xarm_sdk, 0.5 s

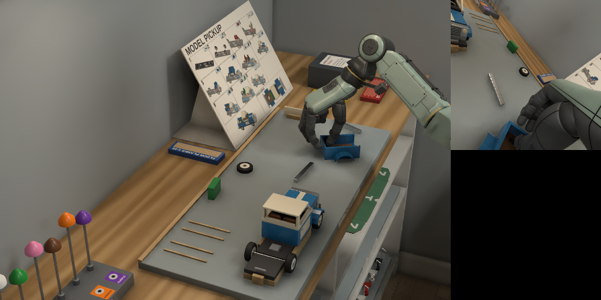R 545 -47 57, 0 0 -100, 76 65 0, 16, tips 19 39 149, 30 73 150, 8 73 150, -13 48 79. Camera -189 1365 937, 51 -70 -50, -81 -59 -2
arm.set_servo_cartesian([545.2, -47.4, 56.6, -179.8, 0.2, 130.3])
arm.set_gripper_position(115)
arm.move_thumb(19.4, 38.6, 148.8)
arm.move_index(30.4, 73.4, 150.3)
arm.move_middle(8.4, 73.1, 149.6)
arm.move_ring(-13.2, 48.2, 79.3)

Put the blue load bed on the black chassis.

arm.set_servo_cartesian([544.8, -48.0, 53.6, -179.8, 0.3, 130.3])
arm.set_gripper_position(36)
arm.move_thumb(19.4, 44.6, 148.8)
arm.move_index(30.4, 67.4, 150.3)
arm.move_middle(8.4, 68.1, 149.6)
arm.move_ring(-13.2, 48.2, 79.8)
